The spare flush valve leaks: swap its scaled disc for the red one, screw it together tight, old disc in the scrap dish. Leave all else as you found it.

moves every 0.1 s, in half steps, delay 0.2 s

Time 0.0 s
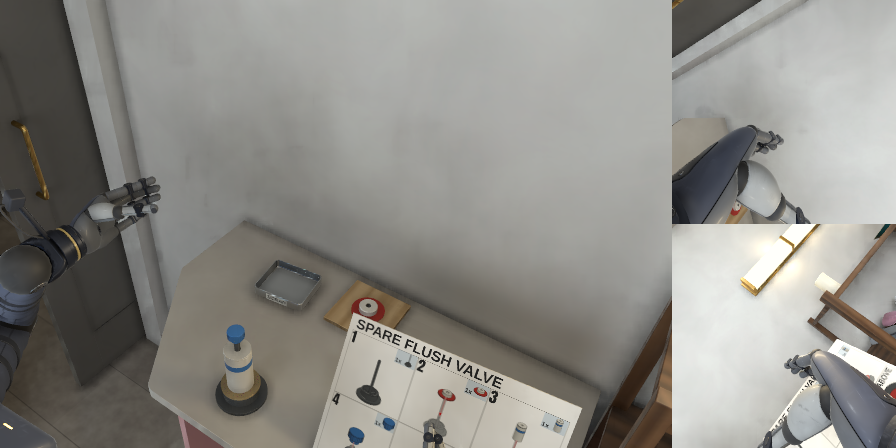C539 R528687362478483596596477518096t515488623i521606624m504606625r487607622l472604602e485771283 L429648449593483533528476407096t515512623i521394624m504394625r487393622l472396602e355716437

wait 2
Li501500500r500511501l500502501
Li502500500m501500500r500542494l502524507
Lm502500500r502564467l506554496
Li502500500r503552448l507562468
Lr502524454l504539454
Lr501504475l502512462
hold
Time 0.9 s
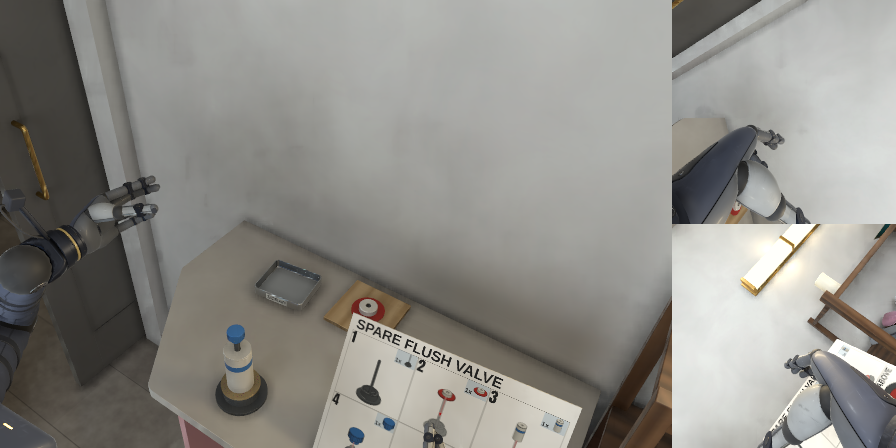C539 R528687362478483596596477518096t515488623i521606624m504606625r487607622l472604602e485771283 L429648449593483533528476407096t515512623i523395624m506394625r489456592l477449599e355716437

Lr500500498
Rm500498500 Lr500500498l500500498
Ri498500500m500481499r500489501l500498501
Ri496500500m500456485r500458494l502476507
Ri495500500m502444462r502436467l506446496
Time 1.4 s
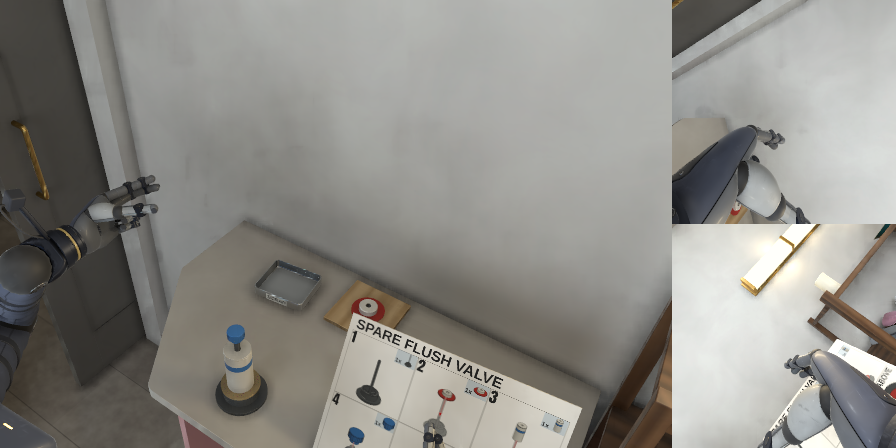C539 R528687362478483596596477518096t515488623i521606624m504605625r487606622l472604602e485771283 L429648449593483533528476407096t515512623i524395624m506394625r490460567l479461560e355716437

Rm502457456r503448447l507438468
Ri498500500m502481468r502475456l504461454
Rl502488462
Rm500499494
Rt500501500i499499500m500500495r500501495l501500494
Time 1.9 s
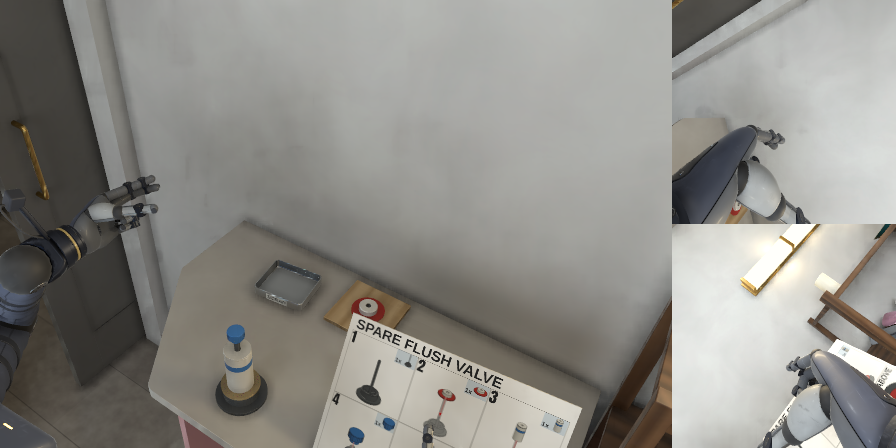C539 R528687362478483596596477518071t515488623i516604624m506544580r490540572l478538570e485771283 L429648449593483533528476407096t515512623i524395624m506394625r490460566l478461560e355716437

R502498499492496498500t500509501i499491501
R504492500478488496500t500512501i500489501l500500499
R508486498470482495500t500515501i500486501
R508482494468482495500t500507501i500494501r500500499
R504478491468482495500t500504500i500496500
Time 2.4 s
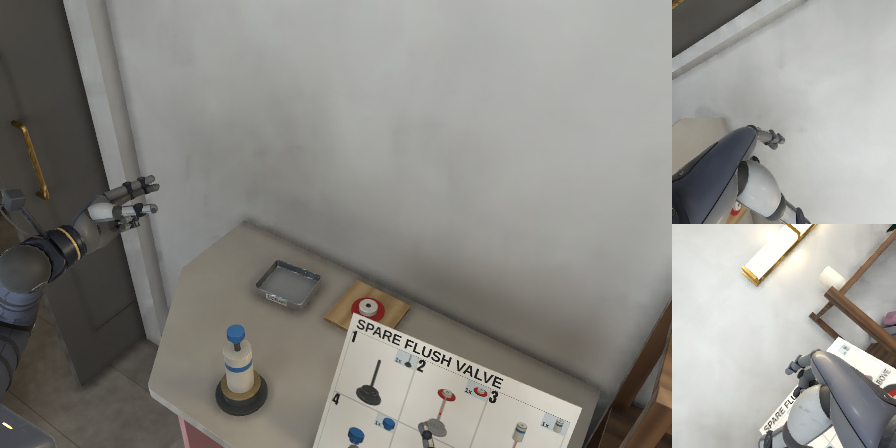C539 R528686362472493596594477526057t515498624i515595625m506544574r490540567l479539560e492768280 L429648449593483533528476407096t515512623i524395624m506394625r490460566l478461560e355716437

R500472487468482495500t500504500i500496500
R495466482468484495500t500511500i500490500m500500498r500500498l500500498
R491460475467486493500t500502500i500498500m501500500r501500500l501500500
R489456472465486494500t500499500i500502500r500500501
R487456471464488496500m500500501r500500501l500500501e560396484
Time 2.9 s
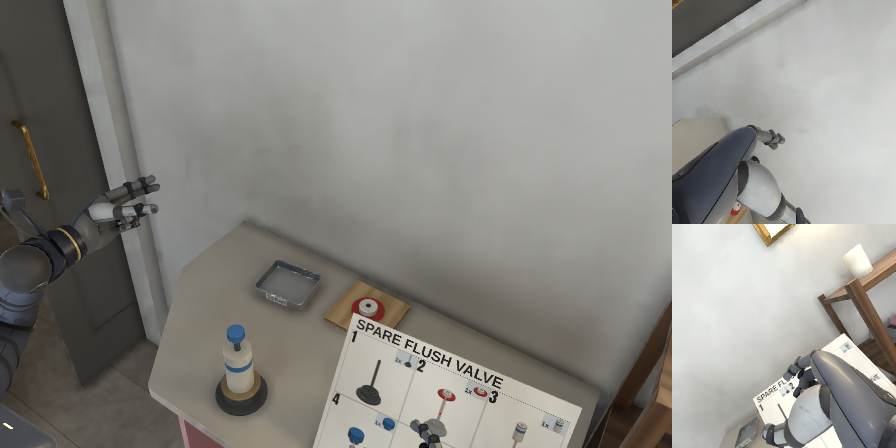C539 R527680358458523588587484546040t515509625i515584626m506544573r490540565l478539559e516749270 L429648449593483533528476407096t515512623i524395624m506394625r490460566l478461560e355716437

R488462477464490496500
R492470484464490496500
R497480490474492498500
R500492496
hold
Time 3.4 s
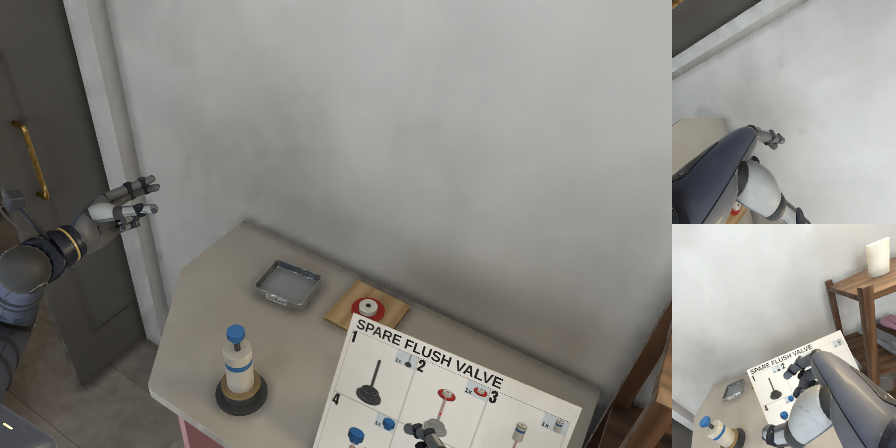C539 R524671351451551570581499558045t515506625i515588626m506544574r490540566l478539560e531721266 L429648449593483533528476407096t515512623i524395624m506394625r490460566l478461560e355716437

R500500500500500500500
hold
hold
B504500505
B514500518
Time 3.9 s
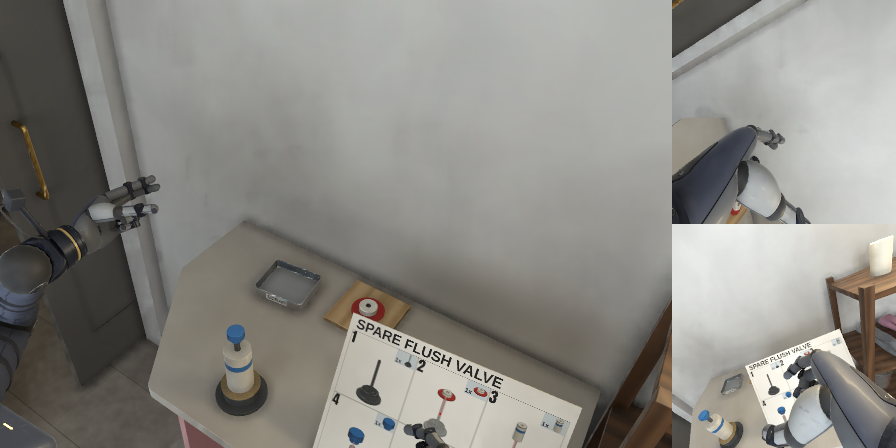C539 R524671351450553569581500559045t515506625i515588626m506544574r490540566l478539560e532718266 L429648449593483533528476407096t515512623i524395624m506394625r490460566l478461560e355716437

B528501535
R504504512 L503504510 B540502550
L502506514 B548503560
R500502511 B551503564
B551503564
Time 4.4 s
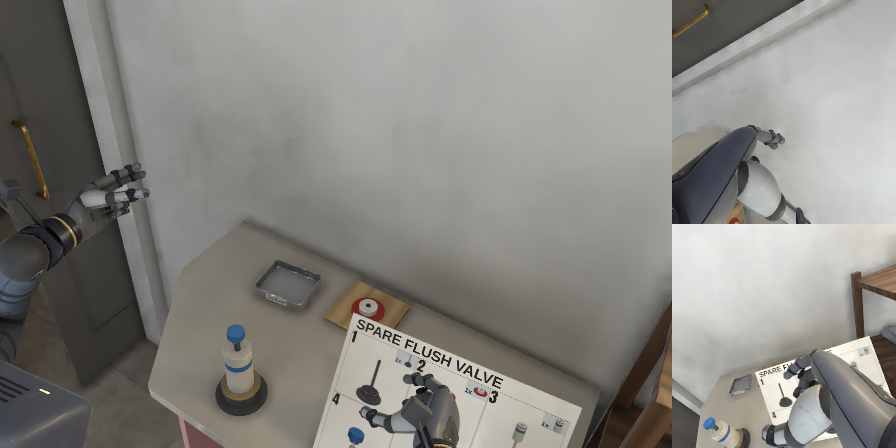C539 R527671376442553562573500568045t515506625i515588626m506544574r490540566l478539560e543718287 L420648461588483544539476411096t515512623i524395624m506394625r490460566l478461560e350715441

B547503558
B539502548
B527501533
B513501516
R500496486 L500494488 B503500497
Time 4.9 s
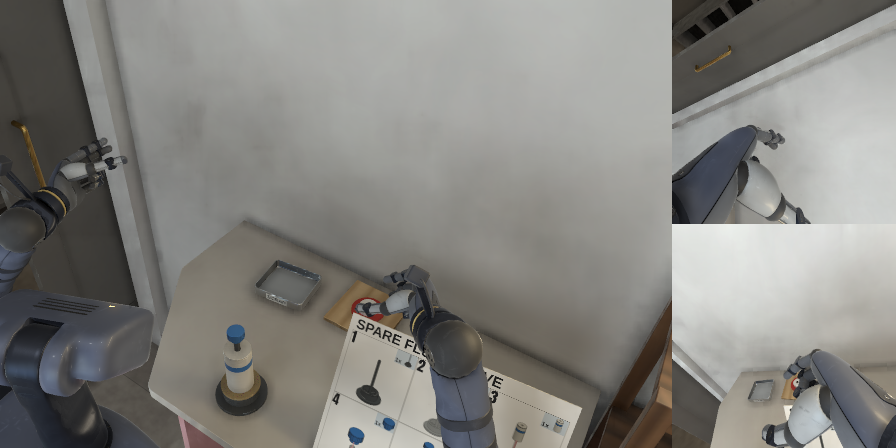C539 R524671422430553548557500582045t515506625i515588626m506544574r490540566l478539560e559718341 L402648483577483561557475422096t515512623i524395624m506394625r490460566l478461560e336716446

B500500477
R503498492 L503498493 B500500459
R506502501 L509502505 B500500450
B500500451
B500500462
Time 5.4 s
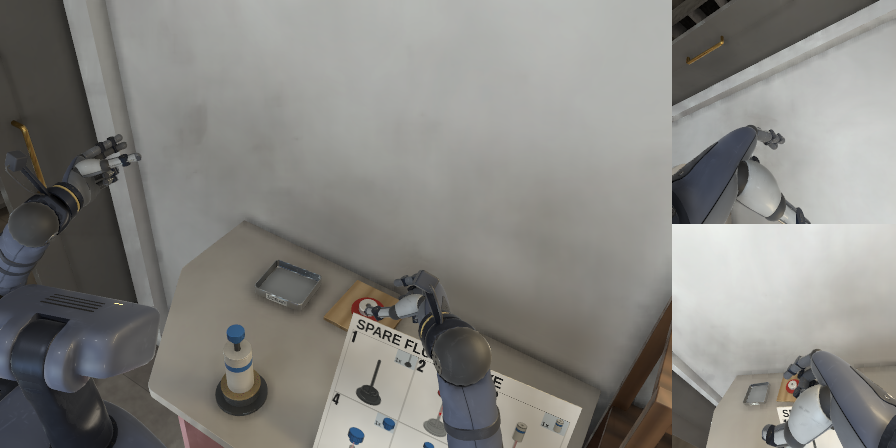C539 R530671415434553553562500578045t515506625i515588626m506544574r490540566l478539560e561718338 L412648485581483556551476418096t515512623i524395624m506394625r490460566l478461560e342715452

B499500479
L494500500
R496500506 L492502502
hold
hold
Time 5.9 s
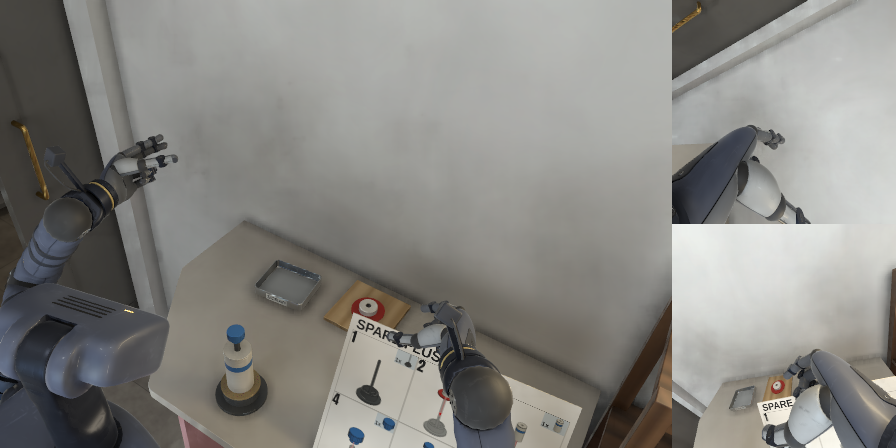C539 R537671404439553559570500572045t515506625i515588626m506544574r490540566l478539560e559718322 L426648485586483548543476413096t515512623i524395624m506394625r490460566l478461560e356715461

hold
hold
hold
hold
hold
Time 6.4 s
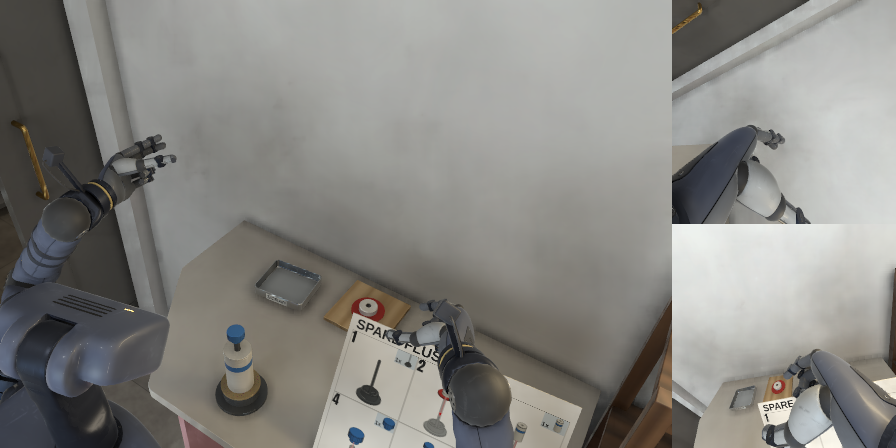C539 R537671405439553559569500572045t515506625i515588626m506544574r490540566l478539560e559718323 L426648485586483548544476413096t515512623i524395624m506394625r490460566l478461560e355716461

R477516514497488499500 L501500497502506512500t500498501i500503501m500502500
R452534528497474497500 L504500494504514526500t500490501i500513501m500510500
R435544538497474497500 L506502494504516530500t500489501i500515501m500512500
R427550541497480497500 L512506492504516530500t500487501i500512500m500512500
R424552537497484499500 L519508487505516530500t500488500i500510500m500512500
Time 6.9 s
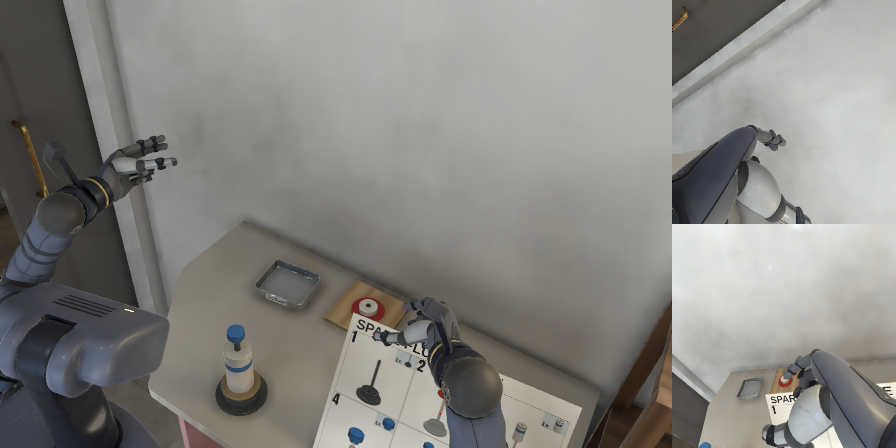C539 R530676409433555550560500580045t515506625i515588626m506544574r490540566l478539560e559720326 L427649484590493542541483410090t515506624i524403626m506400625r490460566l478461560e353714460

R423554534497484499500e483534537 L524510482506516532500t500488500i500511500m500512500
R424554531497486499500e481536538 L529514480504516532500t500488500i500511500m500512500
R424556531498488501500 L531518479504516530500t500498500i500500499m500501500
R426558531500488500500 L533520479504516530500t500492500i500502500m500503500r500499499l501500498
R427560528500490500500 L535522478504516530500t500497500i500502500m500504500r500499500l501500500
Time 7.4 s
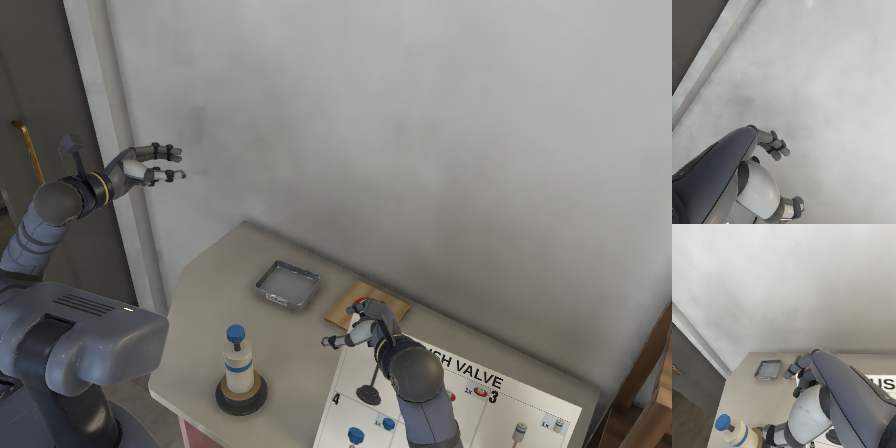C539 R509691418427557538548501588045t515506625i515588626m506544574r490540566l478539560e555728335 L433653480594519529530497405054t515488625i524421626m506418625r490460566l478461560e351708461

R428564525500490500500 L539524477505516530500
R433568526500490500500 L541526476505516530500t500499500m500501500r500500501
R439572526501492502500 L539530477504516532500t500491499i500505499m500504499r500500499l500500499
R443576525501494502500e458556505 L541532476504516532500t500497500i500502500m500502500r500501500l500500499
R447580526501494502500 L541534476504516530500t500501500i500499500m500501500l500501500
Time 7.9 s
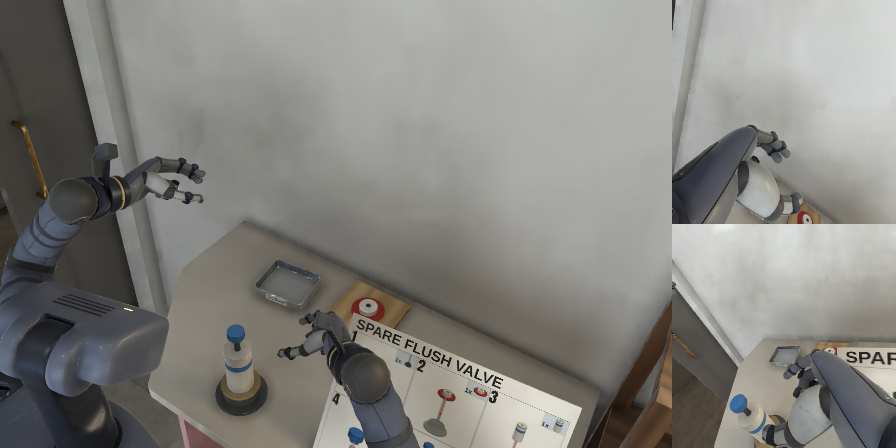C539 R489708426424557531538502592045t515506625i515588626m506544574r490540566l478539560e548739342 L443660473588544516514508401048t515484625i524422625m506421625r490460566l479461560e357704464

R452584528503494503500 L540538474504516530500i500498500r500500501l500500501e520478508
R456584531506496504500 L537542473504516530500t500503500e512472505
R459578528506496504500 L531540473505514528500e511470503
R476548516 L519524481504508518500e505478503
R494516506
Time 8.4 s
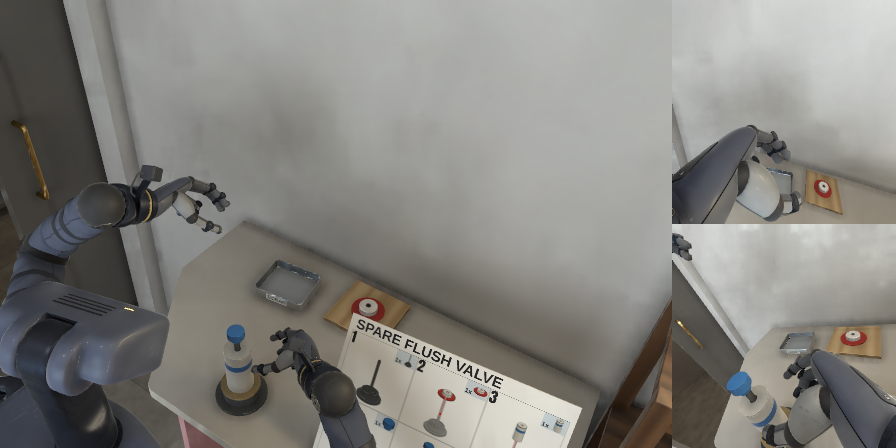C539 R475731434420554528533500594045t515506625i515588626m506544574r490540566l478539560e535754340 L453672466573568506496513401046t515484624i524423625m506423625r490460566l479461560e364698467

L500500500
R500500500
hold
Re500500500 Le479480494
Le460460486
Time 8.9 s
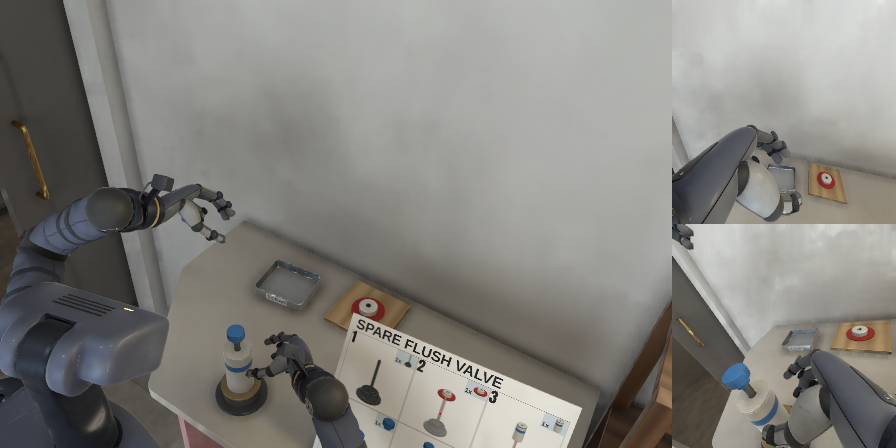C539 R473735435420553528533500595045t515506625i515588626m506544574r490540566l478539560e532757339 L454674464570571506493514401046t515484624i524423625m506423625r490460566l479461560e365695467

Le452454482
Le456456481
Le462456479
Le466460480
Le470460478
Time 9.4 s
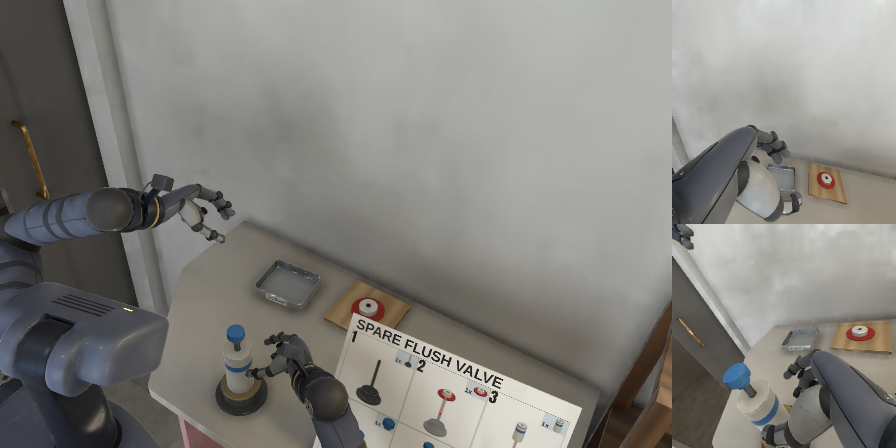C539 R473735435420553528533500595045t515506625i515588626m506544574r490540566l478539560e532757339 L454674464570571506493514401046t515484624i524423625m506423625r490460566l479461560e356686464

Le472462478
Le472464478
Le478464478
Le480464477
Le482466476
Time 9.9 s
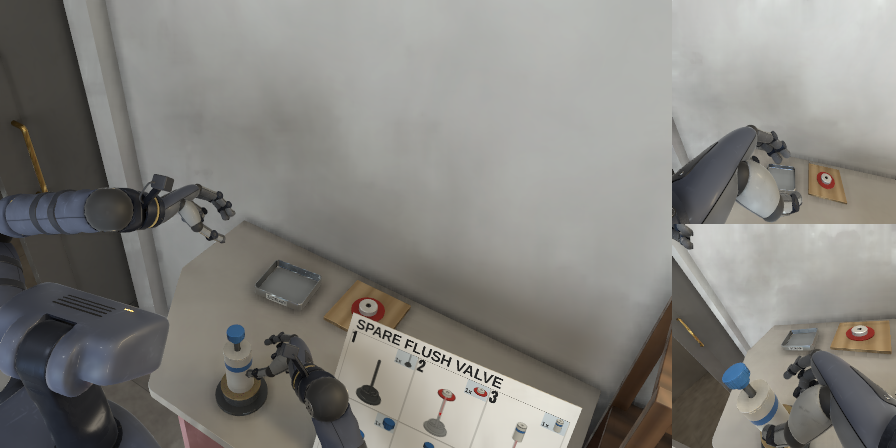C539 R473735435420553528533500595045t515506625i515588626m506544574r490540566l478539560e532758339 L454674464570571506493514401046t515484624i524423625m506423625r490460566l479461560e348675458

Le484466476
Le484468478
hold
hold
hold
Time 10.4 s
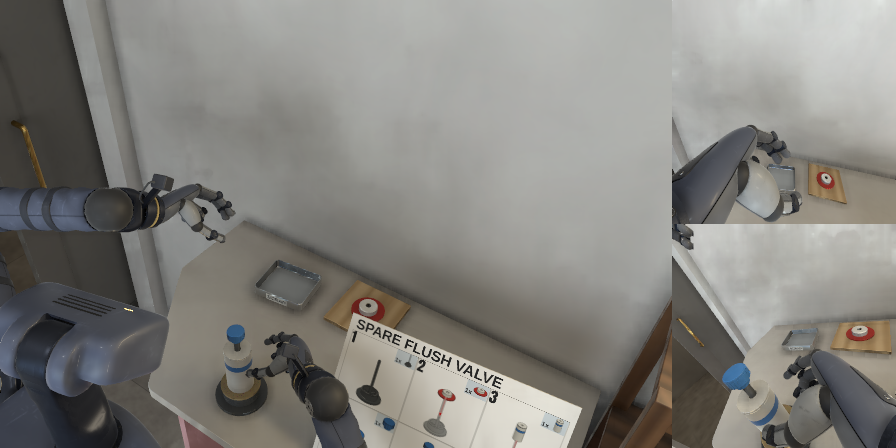C539 R473735435420553528533500595045t515506625i515588626m506544574r490540566l478539560e532757339 L454674464570571506493514401046t515484624i524423625m506423625r490460566l479461560e343666451

hold
L514522485501508515500e518482503
L527546468503514528500e537470509
L531556460505516534500e548468512
L529560459505516534500e550470511
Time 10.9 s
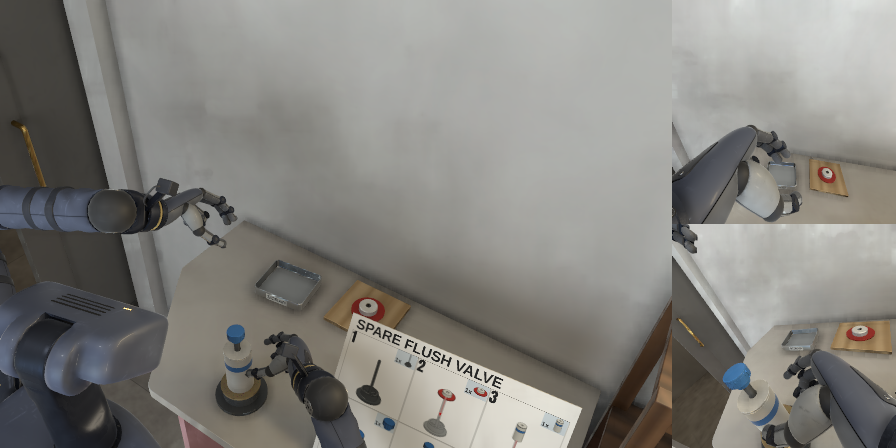C539 R473735435420553528533500595045t515506625i515588626m506544574r490540566l478539560e532757339 L456678462565576503489514402046t515484624i524423625m506423625r490460566l479461560e344664451

L520560458505516534500
L513560456503516535500
L510560453503516535500
L508560453505518534500
L505558456504518532500
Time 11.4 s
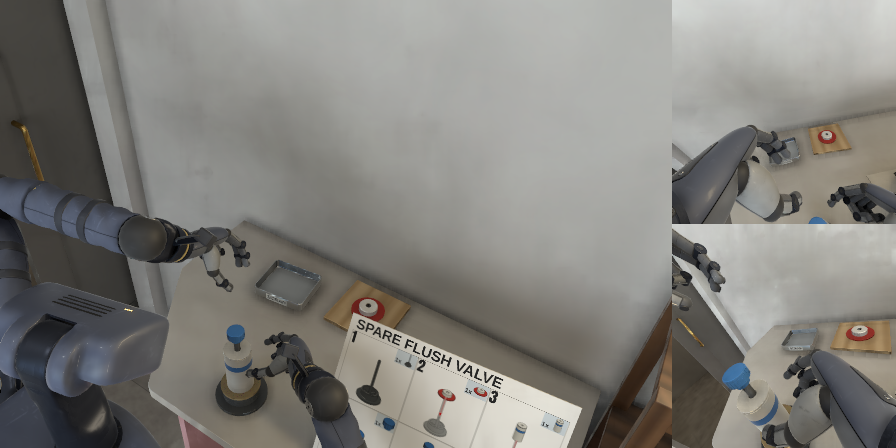C539 R473735435420553528533500595045t515506625i515588626m506544574r490540566l478539560e532758339 L461695450537593499469511405046t515484624i524423625m506423625r490460566l479461560e358656454

L502554460503516535500e557474500
L500546468503516535500e558474498
L501536479502514531500
L503522489502508518500
L501508497500504506500
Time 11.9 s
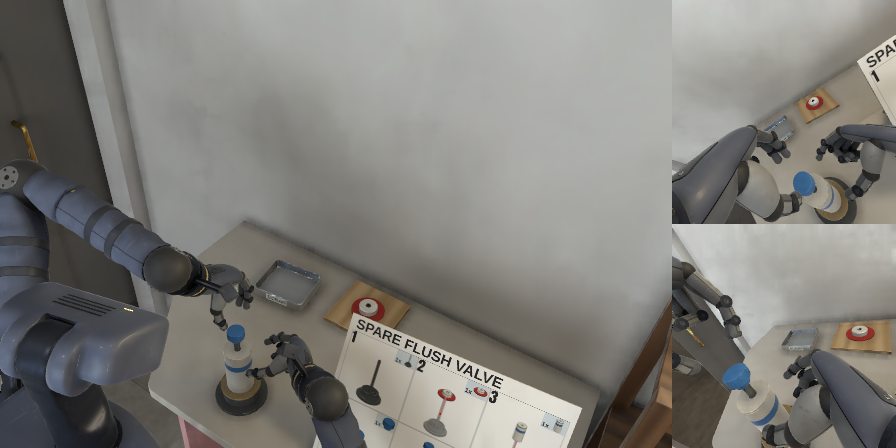C539 R473735435420553528533500595045t515506625i515588626m506544574r490540566l478539560e532757339 L460709440506600500453502412046t515484624i524423625m506423625r490460566l479461560e373650455

L498500501
L498498501500500500500
R498500501 L500498500500506500500
R489506504 L502500499500542500500
R476514510 L500500500500580500500
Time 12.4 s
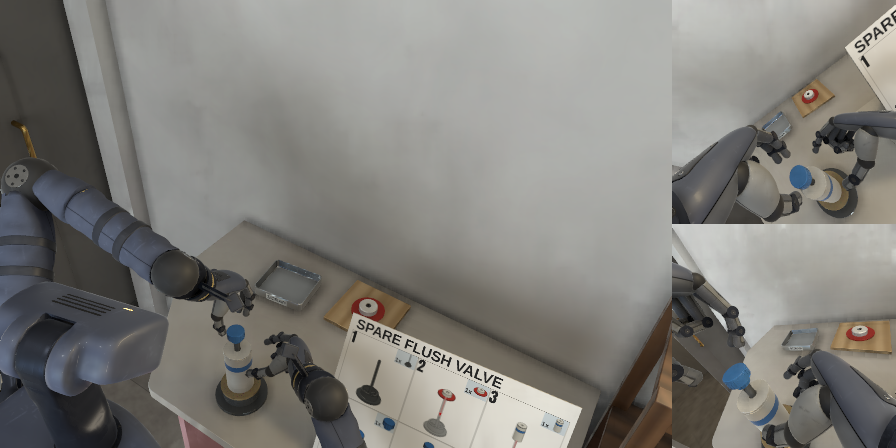C539 R473735435420553528533500595045t515506625i515588626m506544574r490540566l478539560e532757339 L460711439500600500450500414046t515484624i524423625m506423625r490460566l479461560e377649455

R464520514 L495500504500594500500e421564515
R461520515 L494500502499596498500
R470518510 L500498500499594498500
R477516507 L504498499499592498500e478566518
R481514506 L504498499499594498500e500580527
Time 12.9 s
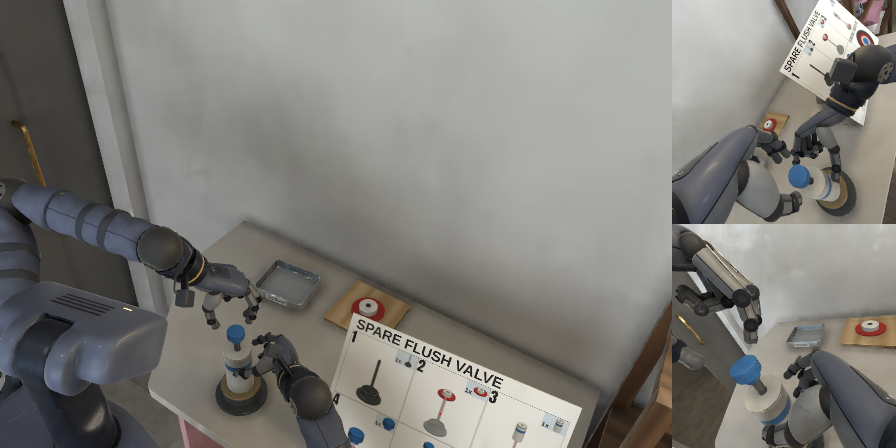C539 R466739438420553528532500595045t515506625i515588626m506544574r490540566l478539560e528760342 L460711439499600500404499471046t515484624i524423625m506423625r490460566l479461560e362662459

R487508506 L501500502499598498500
R493504504 L499502503500600500500
L502500499500598500500
R501500497 L502508499500570500500
L499522503498530501500
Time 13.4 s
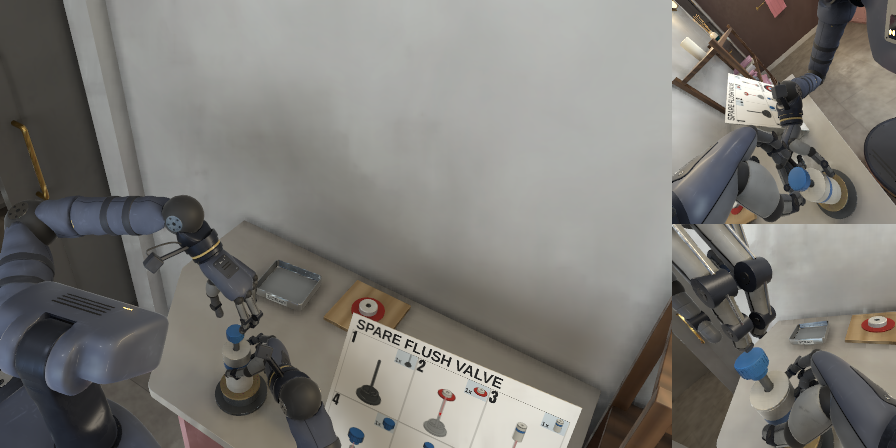C539 R462742440420553528533500595045t515506625i515588626m506544574r490540566l478539560e524762344 L460711439500600501418499558046t515484624i524423625m506423625r490460566l479461560e365679465

L497530503
L496532501500500500500t500498500i500501500m500502500
L498528501t500489500i500509500m500510500
L500522500t500488500i500511500m500512500
L500514500t500498500i500502501m500502500
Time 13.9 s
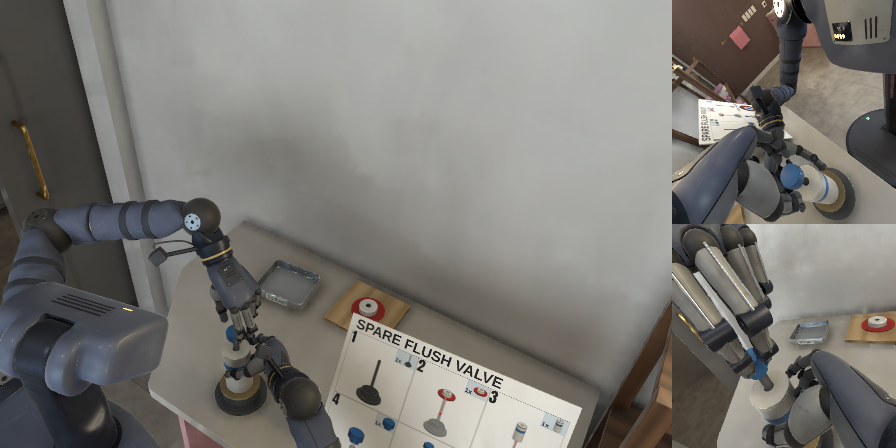C539 R462742440420553528533500595045t515506625i515588626m506544574r490540566l478539560e524762344 L460718439500600500433500574044t515483624i524424625m506424625r490460566l479461560e370685467

Lt501488497i499504499m500505498r500500498l500500498
Lt502474491i498510497m500511495r500500497
Rt500501500i500499500 Lt503469488i498515495m500515494l501500497
Rt500509500i500491500 Lt502475491i499512497m500514495r500500497l501499497
Rt500511500i500489500 Lr500500497
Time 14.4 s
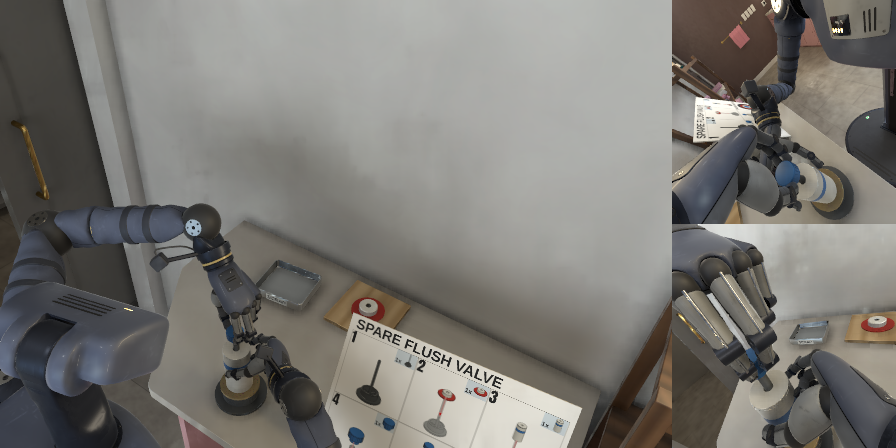C539 R462742440420553528533500595045t515506625i515588626m506544574r490540566l478539560e524762343 L460720440500600500433500574026t516472623i523432625m506430625r490460564l478461558e370687468

Rt500510500i500489500 Lr500500497l501500498
Rt500504500i500497500 Lt502475491r500500497l500500498
Rt501519497i502483497m500500498r500500497l501500498 Ll500500498
Rt503536491i504467490m500500497 Lr500499497l500500498
Rt504543487i505460486m500500497r500500497l501500497
